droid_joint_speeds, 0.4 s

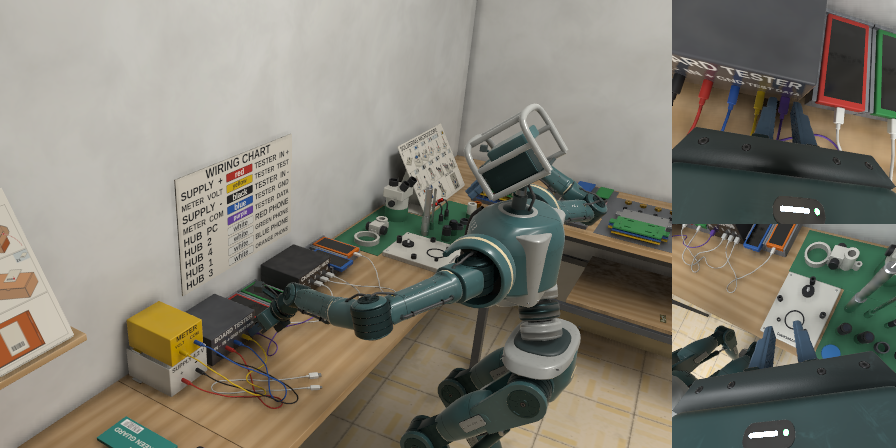R joints 116 119 -82 130 -64 82 -20, 292 -390 259, 54 39 -74, 59 -81 -1, 26. L joints 82 69 -100 93 -121 37 41, 581 409 41, 66 0 -75, -1 -100 0, 21. Torso joints 296. Base. Camera -372 1606 1087, 46 -78 -43, -85 -53 4

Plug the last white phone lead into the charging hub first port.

[0.00, 0.00, 0.00, 0.00, 0.00, 0.00, 0.00, 0.76, 0.06, 0.11, 0.04, 0.16, 0.02, 0.11, -0.02, 0.81, 0.000, 0.000, 0.000, 0.000]
